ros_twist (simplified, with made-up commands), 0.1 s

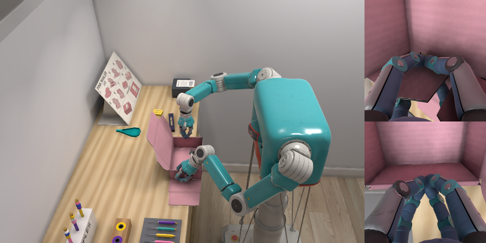R 444 -221 942, 1 10 -100, 65 -75 -6, 0, tips 0 -6 125, 8 0 126, 0 7 124, -9 0 124. L 483 2 870, 62 -1 -79, -58 -68 -45, 1, tips 0 6 122, 7 0 122, 0 -8 122, -8 0 122. Base. Camera 366 1164 2196, 5 -77 -64, -100 -3 -5

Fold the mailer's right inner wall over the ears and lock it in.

right_twist: {linear: {x: -0.001, y: -0.001, z: -0.030}, angular: {x: 0.00, y: 0.00, z: 0.00}}
right_gripper: {position: 0.000}
right_thumb: {thumb_x: 0.000, thumb_y: -0.011, thumb_z: -0.001}
right_index: {index_x: 0.000, index_y: 0.000, index_z: 0.000}
right_middle: {middle_x: 0.000, middle_y: 0.000, middle_z: 0.000}
right_ring: {ring_x: 0.000, ring_y: 0.000, ring_z: 0.000}
left_twist: {linear: {x: 0.000, y: 0.000, z: 0.000}, angular: {x: 0.00, y: 0.00, z: 0.00}}
left_gripper: {position: 0.000}
left_thumb: {thumb_x: 0.000, thumb_y: 0.000, thumb_z: 0.000}
left_index: {index_x: 0.000, index_y: 0.000, index_z: 0.000}
left_middle: {middle_x: 0.000, middle_y: 0.000, middle_z: 0.000}
left_ring: {ring_x: 0.000, ring_y: 0.000, ring_z: 0.000}
cmd_vel: {linear: {x: 0.000, y: 0.000}, angular: {z: 0.00}}
